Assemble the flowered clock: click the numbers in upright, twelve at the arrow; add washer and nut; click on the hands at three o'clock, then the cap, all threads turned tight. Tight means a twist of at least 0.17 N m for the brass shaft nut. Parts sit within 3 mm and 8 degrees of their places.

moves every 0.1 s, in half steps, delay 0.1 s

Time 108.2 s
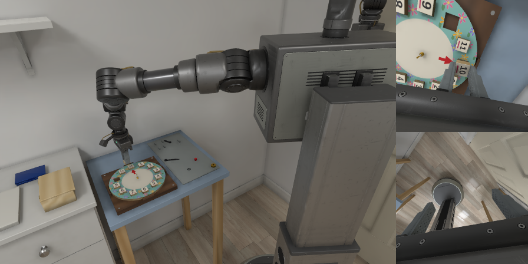C530 R675571525500600501600500503110e710491473 L407671477500600500443500582025e430564436

L461536419500510500500
L473530444500508500500
L486518471
hold
L500500500
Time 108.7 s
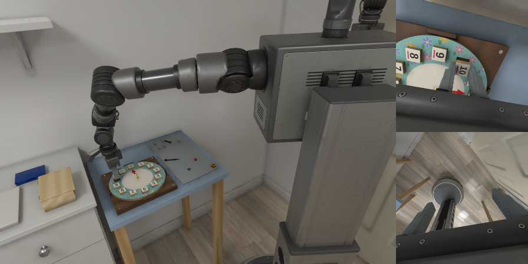C530 R675571525500600501600500503110e710491473 L400678462500600500449500586025e429562430

hold
hold
L500500500
L500502500
L500506500
L500510500
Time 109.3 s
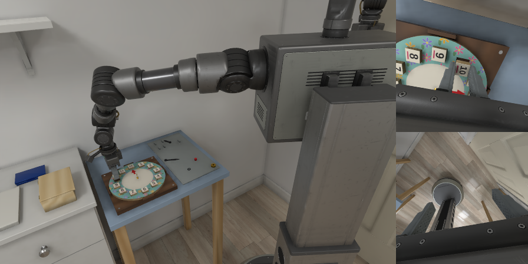C530 R675571525500600501600500503110e710491473 L400678462500600500448500586025e429562430

L500512500
L500510500
L500510500
L500510500
L500514500
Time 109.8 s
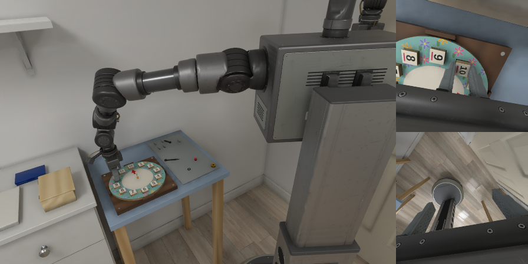C530 R675571525500600501600500503110e710491473 L400681462500600500448500586025e429564431

L500516500
L500518500
L500522500
L500522500
L500520500
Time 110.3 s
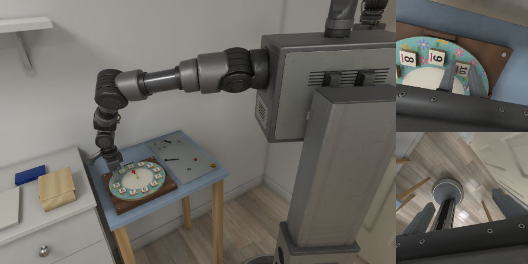C530 R676571525500600501600500503110e710491473 L400682462500600500448500586025e429566432

L500512500
L501504502
L501502502
hold
hold
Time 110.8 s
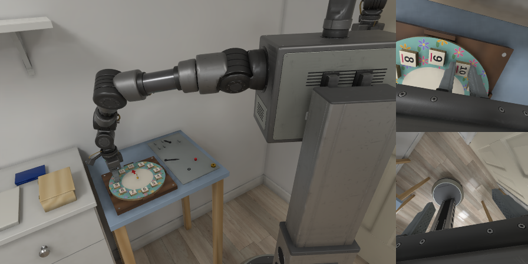C530 R675571525500600501600500503110e710491473 L400682462500600500448500586025e429565431

hold
hold
L500502500500500500511
hold
hold
hold
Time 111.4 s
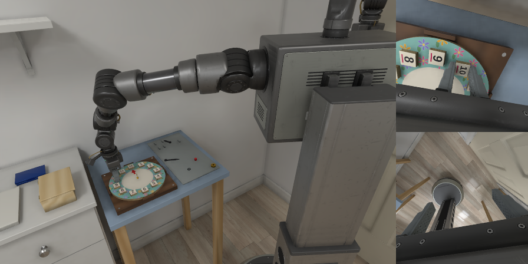C530 R675571525500600501600500503110e710491473 L400682462500600500449500586033e429565431

L502488499
L503470501
L511454503
L527450507
L556460514500500500490
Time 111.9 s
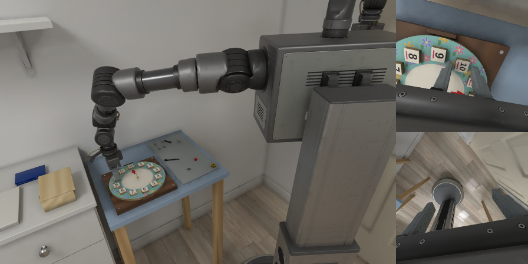C530 R675571525500600500600500503110e710491473 L401677462500600500449500586036e429562429

L585478523
L606494529499498498500
L621500530
L629502532
L633500535
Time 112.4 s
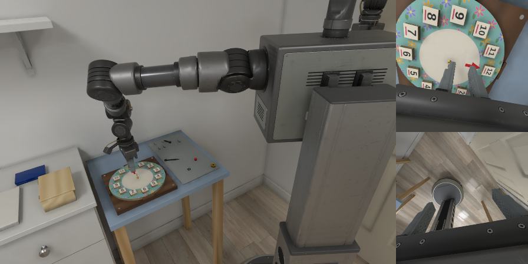C530 R675571525500600501600500503110e710491473 L421672468500600500448500585026e428557426

L633500535
L633500535500498500500
L633508535e509544557
L630520534
L626530534
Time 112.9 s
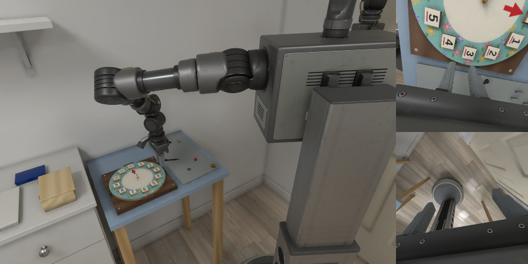C530 R675571525500600501600500503110e710491473 L453673476499600500447500585026e429564434

L615538528499498498500
L597540525
L572536517
L544526509
hold
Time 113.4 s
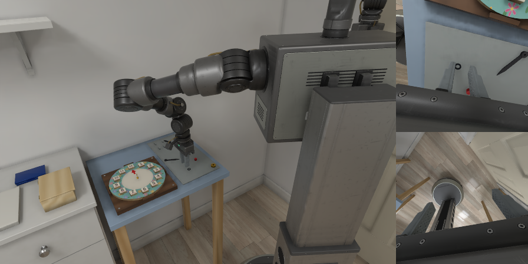C530 R675571525500600500600500503110e709491473 L478681483500600500446500584026e436579451

L504504500
hold
hold
L500512500
L500522500
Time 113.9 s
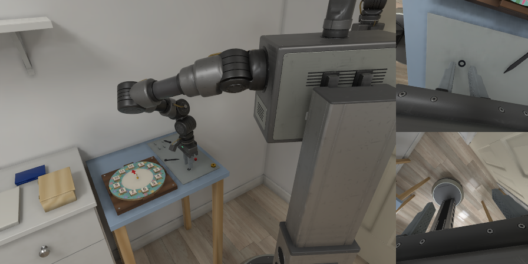C530 R675571525500600501600500503110e710491473 L481682483500600500446500584026e437581453

L500526500
L500522500
L500518500
L502512499
hold
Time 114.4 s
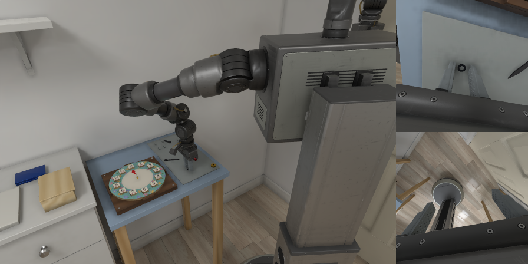C530 R675571525500600501600500503110e710491473 L481688483500600500446500584026e438584453

L500502500
hold
L500502500500500500474
hold
hold
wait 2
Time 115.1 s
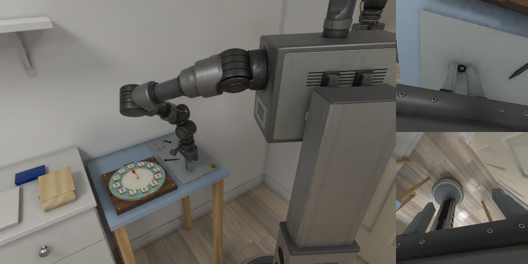C530 R675571525500600501600500503110e710491473 L481688483500600500446500584015e438585453

hold
L500490500
L500470500
L492450498
L477440492
L452440481
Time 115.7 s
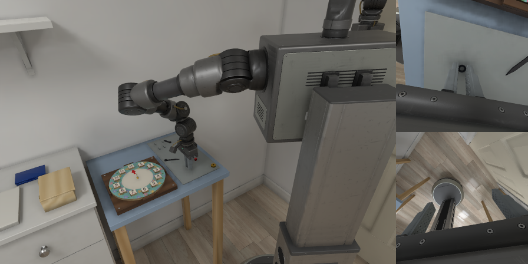C530 R675571525500600500600500503110e710491473 L481683483500600500446500584015e437582453

L430444473
L408458468
L396480463
L389494460
L389500460
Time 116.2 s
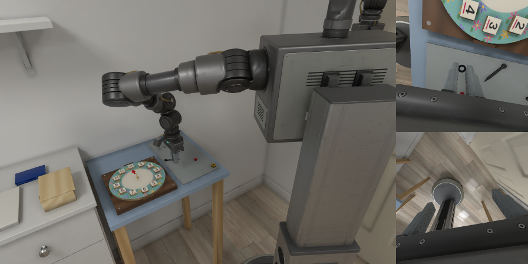C530 R675571525500600501600500503110e710491473 L463672477500600500446500584015e430568439

L389500460
L388500461
L393498462
L404498465
L420502472
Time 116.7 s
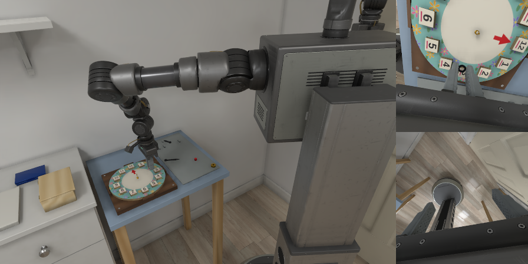C530 R675571525500600501600500503110e710491473 L437672467500600500446500584015e428557426

L440508479
L463508487
hold
hold
hold
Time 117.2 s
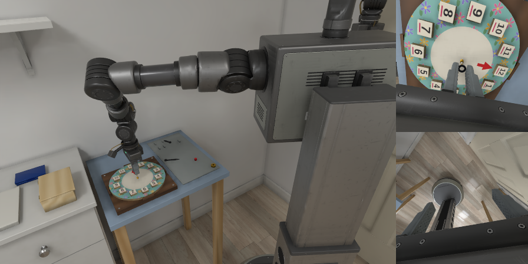C530 R675571525500600501600500503110e710491473 L423673462500600500446500584015e428555424

hold
hold
L500502500
L500504500
L500506500
L502508499
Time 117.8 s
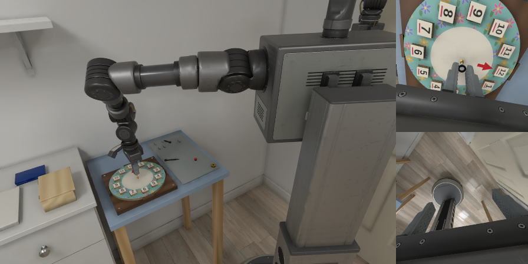C530 R675571525500600501600500503110e710491473 L424674462500600500446500584015e428555424

L502512499
L500518500
L500520500
L500520500
L500518500
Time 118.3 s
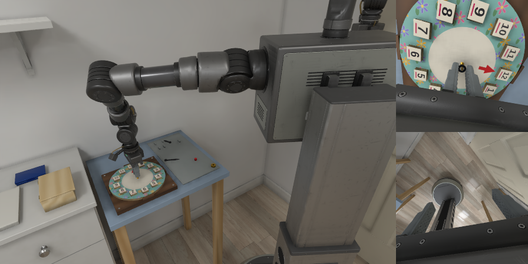C530 R675571525500600501600500503110e710491473 L424677462500600500446500584015e428557426

L500518500
L500520500
L500518500
L500512500
hold
